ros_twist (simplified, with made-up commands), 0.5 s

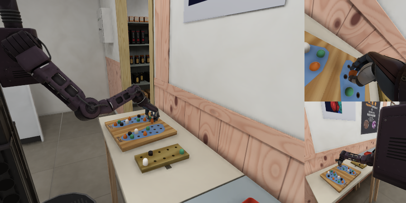R 584 -205 69, -1 -1 -100, 92 -39 0, 12, tips 13 26 104, 21 49 105, 4 52 105, -9 36 47, -18 35 43. Camera 100 -945 491, 52 79 -33, 83 -55 -2

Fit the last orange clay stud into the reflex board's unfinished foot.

twist: {linear: {x: 0.000, y: 0.002, z: -0.048}, angular: {x: 0.00, y: 0.00, z: 0.00}}
gripper: {position: 0.000}
thumb: {thumb_x: 0.000, thumb_y: 0.000, thumb_z: 0.000}
index: {index_x: 0.000, index_y: -0.003, index_z: -0.001}
middle: {middle_x: 0.000, middle_y: 0.000, middle_z: 0.000}
ring: {ring_x: 0.000, ring_y: 0.000, ring_z: 0.000}
little: {little_x: 0.000, little_y: 0.000, little_z: 0.000}
